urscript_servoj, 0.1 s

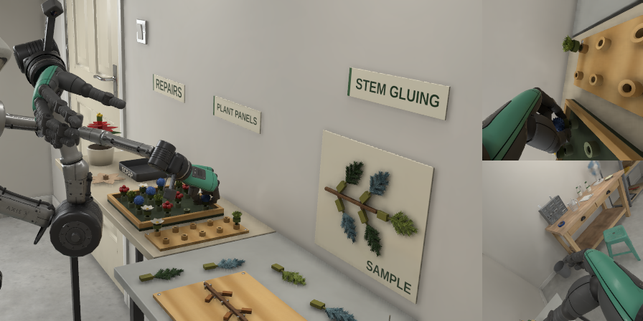R joints 71 6 5 135 -76 -113 67, 357 -451 1224, 73 -58 -35, -65 -75 -10, 96, tips 15 -12 123, 21 106 124, 4 106 125, -13 107 122, -28 104 102. L joints 88 23 -85 76 26 -75 35, 699 138 836, 19 56 -81, -96 26 -5, 6, tips 13 -33 124, 15 -63 125, 6 -45 63, -10 -43 56, -22 -42 51. Torso joints 179. Base. Camera 271 -1342 1414, 32 90 -28, 94 -33 3
servoj([1.2319, 0.1100, 0.0883, 2.3645, -1.3184, -1.9757, 1.1711]) # right
rq_move(0) # right
set_thumb([0.015, -0.012, 0.123]) # right
set_index([0.021, 0.106, 0.124]) # right
set_middle([0.004, 0.106, 0.125]) # right
set_ring([-0.013, 0.107, 0.122]) # right
set_little([-0.028, 0.104, 0.102]) # right
servoj([1.5372, 0.4074, -1.4839, 1.3224, 0.4576, -1.3061, 0.6045]) # left
rq_move(240) # left
set_thumb([0.013, -0.033, 0.124]) # left
set_index([0.015, -0.063, 0.125]) # left
set_middle([0.006, -0.045, 0.063]) # left
set_ring([-0.010, -0.043, 0.056]) # left
set_little([-0.022, -0.042, 0.051]) # left
set_torso([0.179])
set_base([0.000, 0.000, 0.0000])

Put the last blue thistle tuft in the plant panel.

servoj([1.2335, 0.1099, 0.0880, 2.3624, -1.3183, -1.9755, 1.1717]) # right
servoj([1.5416, 0.3989, -1.4814, 1.3082, 0.4750, -1.3132, 0.5840]) # left
rq_move(255) # left
set_thumb([0.018, -0.051, 0.118]) # left
set_index([0.018, -0.045, 0.119]) # left
set_base([0.000, 0.000, -0.0003])
